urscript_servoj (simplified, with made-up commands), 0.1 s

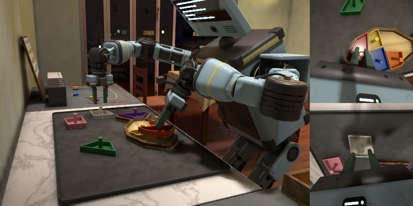R joints 137 27 -111 66 -72 84 -69, 640 -222 82, 0 0 -100, -97 -25 0, 37. L joints 120 52 -84 130 65 -78 61, 497 166 86, 50 -17 -85, -32 -95 0, 15. Torso joints 357. Camera 809 984 379, -33 -91 -25, -94 34 2
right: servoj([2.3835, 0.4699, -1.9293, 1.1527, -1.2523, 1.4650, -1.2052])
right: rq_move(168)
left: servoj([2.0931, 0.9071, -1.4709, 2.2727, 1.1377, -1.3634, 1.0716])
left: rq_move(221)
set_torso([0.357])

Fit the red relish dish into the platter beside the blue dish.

right: servoj([2.3826, 0.4715, -1.9298, 1.1572, -1.2534, 1.4630, -1.2031])
left: servoj([2.0914, 0.9072, -1.4715, 2.2735, 1.1350, -1.3625, 1.0721])
left: rq_move(255)
